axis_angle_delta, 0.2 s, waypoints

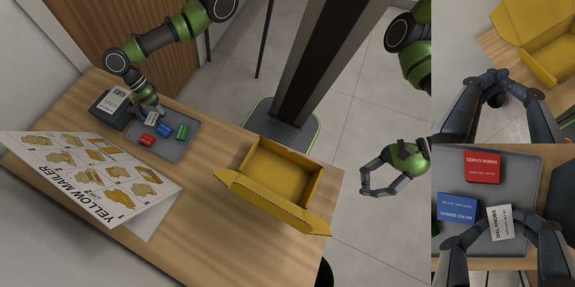R 578 -426 24, 23 -4 -97, 25 -96 10, 37, tips 0 -31 145, 12 23 146, -12 24 146. L 492 279 134, 80 -22 -56, -47 -81 -35, 0, tips 0 -3 141, 12 1 144, -12 1 144. Base. Camera 768 25 670, -32 -25 -91, -53 84 -5

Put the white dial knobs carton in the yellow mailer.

right position: -0.1 -0.1 0.0; rotation: -0.98 0.07 -0.17 0.5; gripper: 2.1; thumb: 0.0 1.2 -0.2; index: 0.0 -0.7 -0.1; middle: 0.0 -0.7 -0.2
left position: 0.0 0.0 0.0; gripper: 0.0; thumb: 0.0 -1.9 -1.3; index: 0.0 1.6 -1.0; middle: 0.0 1.6 -1.0
base: 0.0 0.0 0.0
